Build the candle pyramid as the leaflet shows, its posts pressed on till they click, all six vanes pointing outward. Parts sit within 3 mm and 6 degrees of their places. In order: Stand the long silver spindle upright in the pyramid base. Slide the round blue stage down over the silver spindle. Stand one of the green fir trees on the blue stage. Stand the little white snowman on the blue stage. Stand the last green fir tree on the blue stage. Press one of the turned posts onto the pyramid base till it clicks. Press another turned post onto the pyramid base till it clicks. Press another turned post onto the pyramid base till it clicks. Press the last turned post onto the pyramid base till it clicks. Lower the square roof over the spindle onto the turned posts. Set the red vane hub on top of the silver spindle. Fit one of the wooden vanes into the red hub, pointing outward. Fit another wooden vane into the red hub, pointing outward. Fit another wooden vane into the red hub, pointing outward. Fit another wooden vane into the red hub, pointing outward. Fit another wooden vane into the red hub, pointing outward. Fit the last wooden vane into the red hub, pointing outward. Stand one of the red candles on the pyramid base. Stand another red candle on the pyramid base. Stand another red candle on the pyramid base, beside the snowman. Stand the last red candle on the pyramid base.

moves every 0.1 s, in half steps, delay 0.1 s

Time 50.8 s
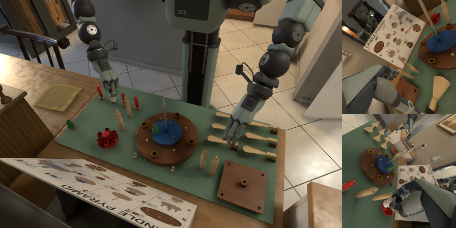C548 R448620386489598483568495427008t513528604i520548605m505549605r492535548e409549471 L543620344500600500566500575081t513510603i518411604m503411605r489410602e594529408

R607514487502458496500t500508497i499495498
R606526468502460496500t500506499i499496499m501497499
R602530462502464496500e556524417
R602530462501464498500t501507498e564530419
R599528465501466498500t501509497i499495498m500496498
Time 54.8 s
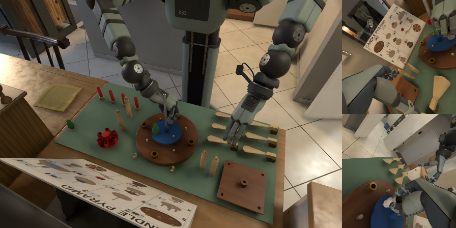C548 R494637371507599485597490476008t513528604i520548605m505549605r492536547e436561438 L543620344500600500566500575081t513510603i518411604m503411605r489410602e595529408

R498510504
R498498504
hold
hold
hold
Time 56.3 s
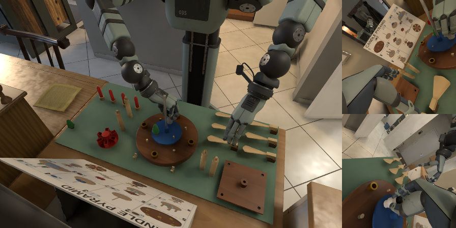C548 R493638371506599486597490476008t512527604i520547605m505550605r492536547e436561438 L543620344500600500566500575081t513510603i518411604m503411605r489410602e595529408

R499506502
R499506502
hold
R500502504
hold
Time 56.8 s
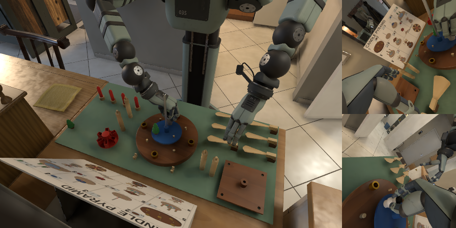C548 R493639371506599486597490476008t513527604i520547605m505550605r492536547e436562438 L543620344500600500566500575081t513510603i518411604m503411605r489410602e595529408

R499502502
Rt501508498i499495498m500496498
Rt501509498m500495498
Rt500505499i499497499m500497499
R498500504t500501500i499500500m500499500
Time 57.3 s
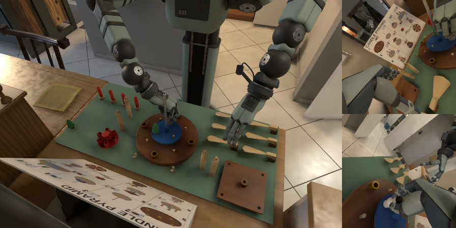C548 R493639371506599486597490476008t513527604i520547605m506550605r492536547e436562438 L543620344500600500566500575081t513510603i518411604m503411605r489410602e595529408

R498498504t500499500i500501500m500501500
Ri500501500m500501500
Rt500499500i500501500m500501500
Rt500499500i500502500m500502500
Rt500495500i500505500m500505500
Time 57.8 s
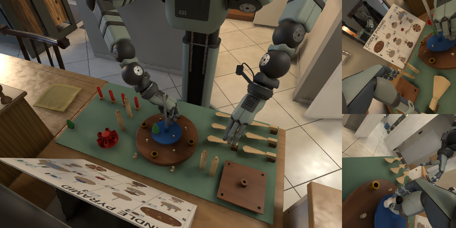C548 R493639371506599486597490476012t513526604i520549605m506552606r492536547e436562438 L543620344500600500566500575081t513510603i518411604m503411605r489410602e595529408

Rt500491500i500511500m500508500r500499504
R501492510t500493500i500509500r500498505
R507476524t500497500r500498506
R504458539497504501500t500501500i500501500r500499504
R490446547497508501500r500500503
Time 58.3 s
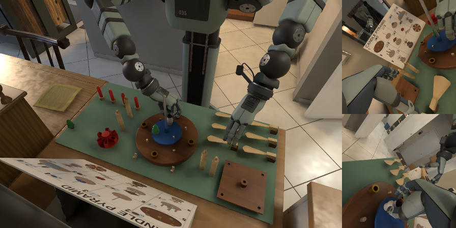C548 R494635375506599485596490475028t513519604i520559605m506559606r492534553e433558441 L543620344500600500566500575081t513510603i518411604m503411605r489410602e595529408

R461446538497518501500t500501500i500501500r500500502
R423458517496530503500t500499500i500501500
R396468503496538503500m500501499e443486556
R388472497494540503500e446494557
R386472496494540503500t500499500i500501500
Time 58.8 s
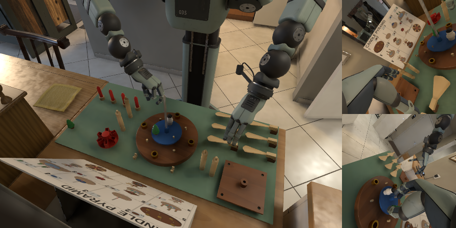C548 R473624379499598480586491449029t513519604i520560605m506560605r492534555e418551456 L543620344500600500566500575081t513510603i518411604m503411605r489410602e595529408

R388474497494540503500t500499500m500501500
R390480498494542503500i500501500
R388492497494542503500t500499500i500501500
R386504496494542503500t500499500m500501500
R389522495494542503500e478526524
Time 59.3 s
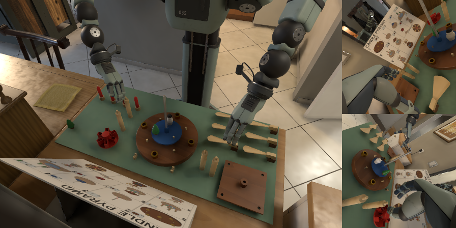C548 R441620378487597477559489420031t512518604i520561605m506561605r492534555e409550469 L543620344500600500566500575081t513510603i518411604m503411605r489410602e595529408

R394534495494540503500e482532517
R395542496495538504500e486530513
R394544495494540503500
R394542495493540505500
R400542496494538503500
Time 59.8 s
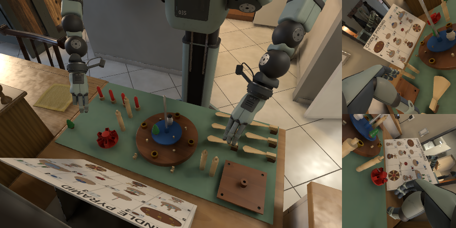C548 R411632376475595479526485405032t512517604i520562605m506562605r492534555e405558473 L543620344500600500566500575081t513510603i518411604m503411605r489410602e595529408

R413538496494534503500
R431534497496526503500
R462528500497514501500
R486520501499506502500
hold
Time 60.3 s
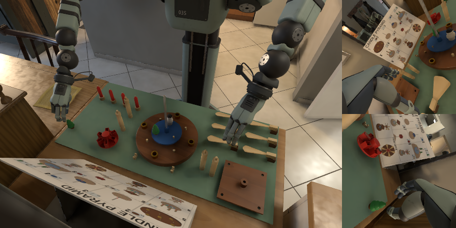C548 R395640375470594481507483402032t512517604i520562605m506562605r492534555e405564471 L542620344501600500566500575081t513510603i518411604m503411605r489410602e595529408

R501500503
hold
hold
R503514504
R503530506
R502538505e502528492
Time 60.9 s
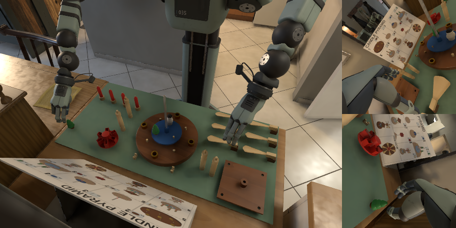C548 R395643376470594482507483402032t512517604i520562605m506562605r492534555e406565470 L543620344500600500566500575081t513510603i518411604m503411605r489410602e595529408

R500540504t500502500i500498500m500499500
R501536503t500505500i500495500m500496500
R501526503
R504514502t500505500i500495500m500496500
Rt500504500i500495500m500496500
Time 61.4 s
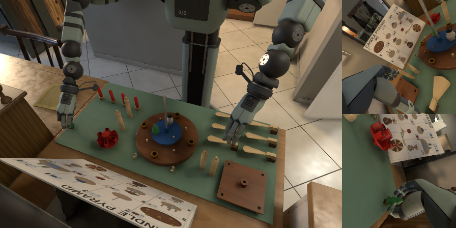C548 R395652376470594482507483402024t512521604i520557605m506558605r492534555e406571469 L542620344500600500566500575081t513510603i518411604m503411605r489410602e595529408

Rt500504500i500495500m500496500
Rt500504500i500495500m500496500
Rt500504500i500495500m500495500
Rt500501500i500499500m499500500
Rt501505498i499498499m500498499
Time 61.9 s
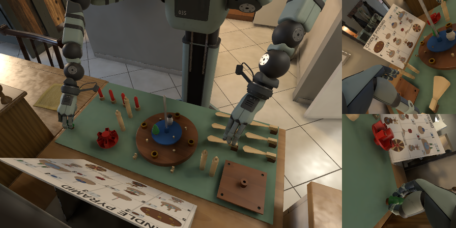C548 R396653376470593481507483402015t512525605i520551606m506554606r492534555e406571468 L543620344500600500566500575081t513510603i518411604m503411605r489410602e595529408

Rt501510497i499496498m500497498r500500498
Rt501512496i499495498m500495498
Rt501510497r500500497 Lr500501500
Rt501511497i499494498 Li501500500m501500500r500517501
Rt501510497m500495498r500500498 Li502500500r501544490
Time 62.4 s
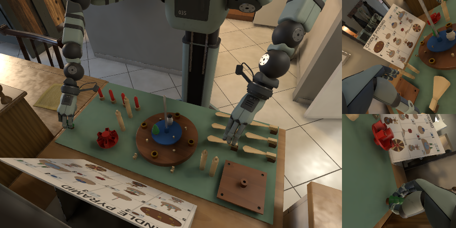C548 R396653376470593482507483402013t513526604i520551605m505554605r492534553e406571469 L543620344500600500566500575081t513510603i518411604m503411605r489411602e595529408

Rr500500498 Lm502500500r502553464
Lr502538456
Rr500500498
hold
Rr500500498 Lr500500495
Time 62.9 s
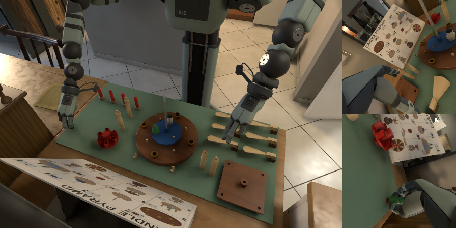C548 R396653376470593482507483402013t513526604i520551605m506554605r492534550e406571469 L543620344500600500566500575081t513510603i520411604m505411605r492467560e595529408

R501494503 L497498501500502500500t500499500i500504501m500502500r500499496
R501472503 L483500493499510502500t500495501i500505501m500505500
R501446503r500501499 L465502481498520504500t500494501i500506501m500506500
R502416501 L445506468497532505500t500492501i500507500m500508500
R503392499e496450520 L424506459494542506500t500491500i500509500m500509500
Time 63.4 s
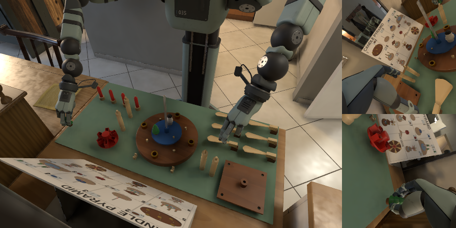C548 R396645376470593481507483402013t513526604i520551605m506554605r492534548e405564471 L537620341499600499574502567077t513505604i520417605m505416605r492466555e590533403

R503382499502500501500e499448518 L426506460494542506500t500489500i500510500m500511500
R502380501r500501499e504446514 L437508466495538504500t500489500i500510500m500511500
R504378502e508446511 L461512479497524505500t500489500i500511500m500511500
R509378500e512448507 L481516492498512504500t500489500i500511500m500511500
R525388486 L496510500t500496500i500501500m500501500
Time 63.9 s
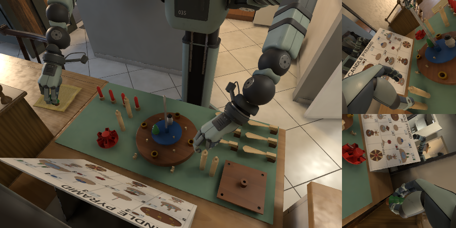C548 R396609375469593482507483402013t513527604i520551605m506554605r492536547e406550477 L520624332494600497591507540042t513488605i520435606m505433605r492466555e579544396

R545404467 Lt501487498i500505499m500505498r500500498
R567440447501500503500 L502500501t500501500i500503500m500502500r500500501
R584472432 Lt500498500m500505500r500500501
R593492425 Lt500498500m500501500r500500501
R594500426501500503500e568504412 Lt501484497i500507499m500506499r500500498
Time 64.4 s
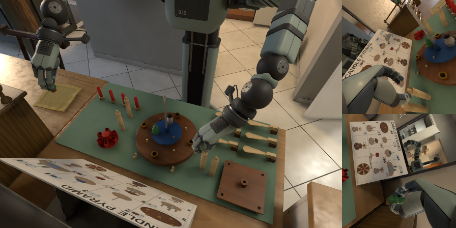C548 R412595362468593482507484402013t513527604i520551605m506554605r492536547e419540461 L520625332493600497591507540033t513484604i520439605m505438605r492466556e579545396

R596500427 Lt500499500i501500500m500501500r500500499
R594502430 Lt499503501i500499500r500500501
R600502440499500502500 Lr500500501
R610502457
R613498484499500502500 L501498503
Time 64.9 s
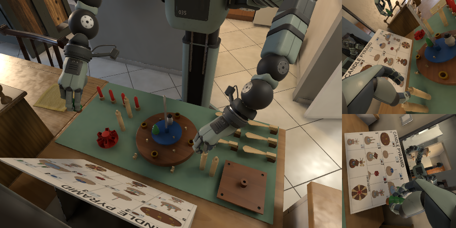C548 R439595343467593483507484402013t513527604i520551605m506554605r492536547e441542442 L520625331493600497591507540029t513481605i520440605m505439605r492466556e579544396

R615498510501500503500
R616498526e552496483
R611500535499500502500
R612502537499500502500
R614502537501500503500
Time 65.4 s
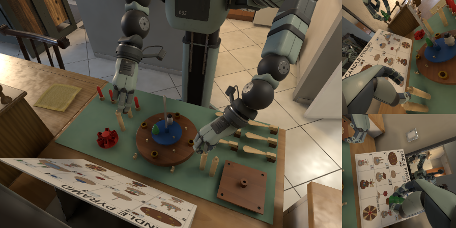C548 R471596346465592482508484402013t513527604i520551605m506554605r492536547e456539438 L520625331493600497591507540030t512481605i520440605m505439605r492466555e579545396

R608514536501500503500
R602532534
R573566525e548538478
R541598517502500501500e528558474
R513614509e513566475
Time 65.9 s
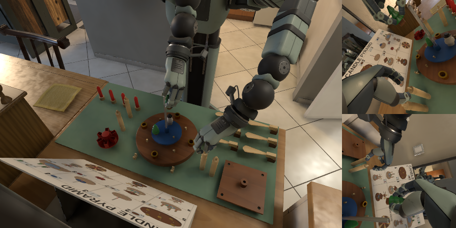C548 R497607354464592483508485402013t513527604i520551605m506554605r492536547e470545433 L521625332493600497591508540030t512481605i520440605m505439605r492466555e579545396

R500616504e507568479
R498608504t500509498m499494498e504568484
R500592504
R500566504
R498540504
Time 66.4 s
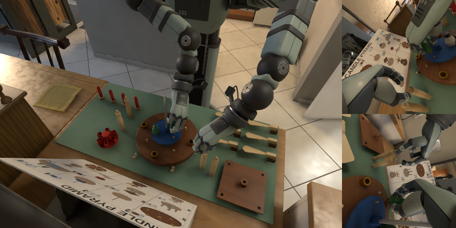C548 R498636355463592483508485401013t512526604i520551605m505553605r492536547e472561429 L520625331493600497591507540030t512481605i520440605m505439605r492466555e579544396

R497518505
R498504504
hold
hold
Rt500511497i499496499
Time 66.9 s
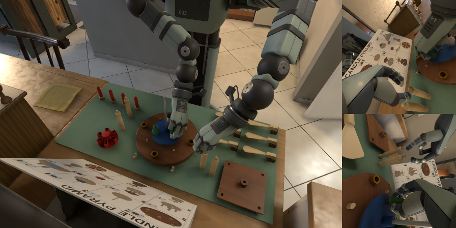C548 R497639355463592483508485401013t512526604i520550605m505553605r492536547e472562429 L520625331493600497591507540030t512481605i520440605m505439605r492466555e579545396

hold
hold
hold
R496498503
R495498504
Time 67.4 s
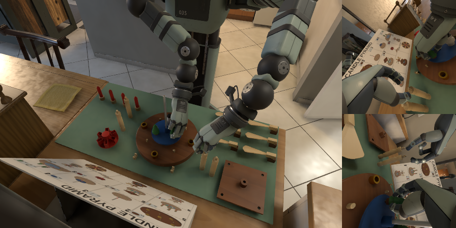C548 R497639354463592483508485401013t512527604i520551605m505553605r492536547e472562429 L520625331493600497591507540030t512481605i520440605m505439605r492466555e579545396

hold
hold
hold
R499496502
R499492502
R500490504499500502500
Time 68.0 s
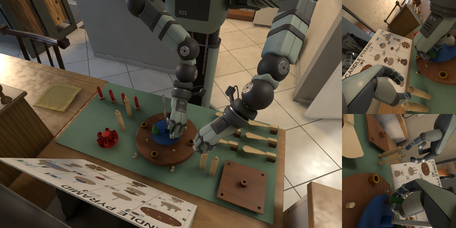C548 R497639354463591483508485401013t512527604i520551605m505553605r492536547e472562429 L520625331493600497591507540030t512481605i520440605m505439605r492466555e579545396

R500494504498500504500
R501498503498500504500
R501500503498500504500
R500500504498500504500
R498502504
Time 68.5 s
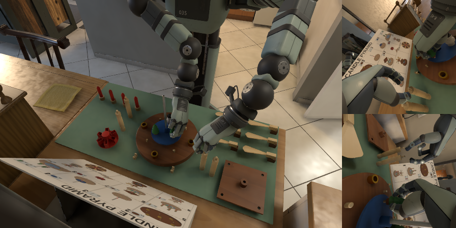C548 R497638355460590482509484402013t512527604i520551605m505553605r492536547e473562429 L520625331493600497591507540030t512481605i520440605m505439605r492466555e579545396

R498506504499500502500
R498508504
R499508502
R499508502
R498506504
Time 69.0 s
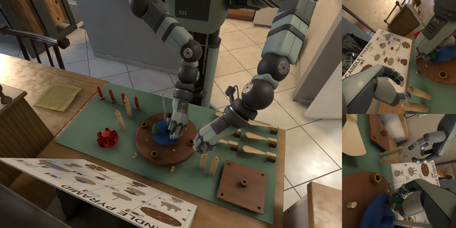C548 R497641354460590481509484402013t512527604i520551605m505553605r492536547e474563429 L520625331493600497591507540030t512481605i520440605m505439605r492466555e579545396

R500506504
R500504504
hold
R498502504
hold
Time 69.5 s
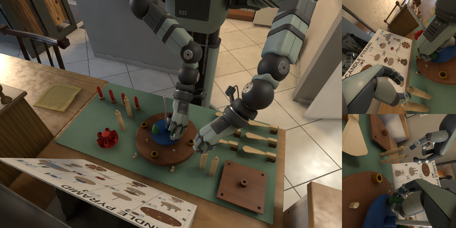C548 R497641354460589481509483402013t512527604i520551605m505554605r492536547e474564429 L520625331493600497591507540030t512481605i520440605m505439605r492466555e579545396

hold
R495500502 L499514502
R491500500 L499530502
R492500498 L496536503
Rt501507498m500495498 L496538503t500497500i500502500m500501501
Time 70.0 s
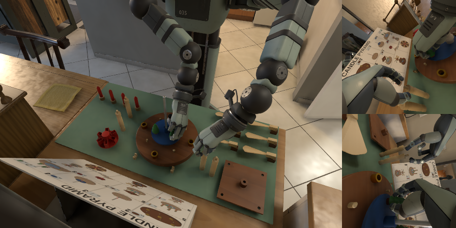C548 R497641354460590481509484402013t512527604i520551605m505554605r492536547e474564429 L520630331493600497591507540030t512482605i520440605m505439605r492466555e578548394

Rt500502499i500499499m500498499 L497534501500500500500t500493500i500505500m500504501
Rt500499500i500501500m500501500 L499526502m500505500
L500514504t500494500i500505500m500506500
Rt500499500i500501500m500501500 Lt500495500i500505500m500506500
Rt500499500i500501500m500501500 Lt500495500i500505500m500505500
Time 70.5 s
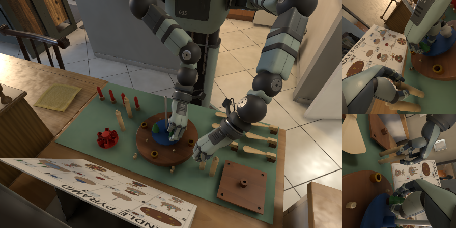C548 R496641354460590481509484402016t512525604i520553605m505555605r492536547e474564429 L520636331493600497591507540015t513474605i520446605m505446606r492466555e577552393

Rt500497500i500503500m500503500 Lt500495500i500505500m500506500
Rt500492500i500508500m500507500r500499502 Lt500500499i500501500m500506500
R498498504t501493500i500509500r500498505 Lt500497499i500502499m500501499
Ri500505500m500503500r500498505 Lt501492497i500504498m500502498r500500499
Rt501499500m501500500r500499505 Lt501487496i499505498m500502497r500500497
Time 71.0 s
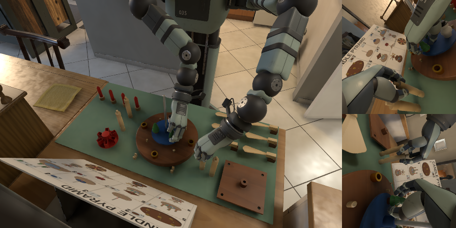C548 R496642354460590481509484402031t512518604i520561605m505562605r492534551e474564429 L520636331493600497591507540010t513472605i520449605m505450605r492466555e577552393

Rr500500504 Lt501490497i499504499m500503498
R504486505r500500503
R513466509r500500502 Lt501492498i499505499r500500498
R520446522499502497500 Lm499504499r500500498
R521430536 Lr500500498
